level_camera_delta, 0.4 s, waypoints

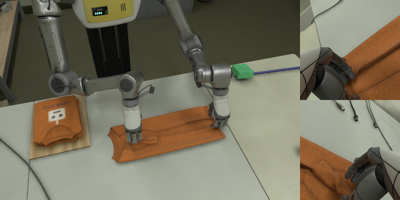R -52 850 519, 0 100 9, 6 9 -99, 34, tips 14 25 134, 25 75 135, 7 76 136, -11 76 132. L 284 871 607, -5 98 20, -24 -21 95, 34, tips 14 -25 134, 25 -76 135, 6 -76 135, -11 -76 131. Base. Camera 905, 0 77 64, 100 0 0

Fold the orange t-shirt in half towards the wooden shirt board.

R526496492511511500501t500499500 L495490520500500500499t500501500i499500500r500500500 B500500500
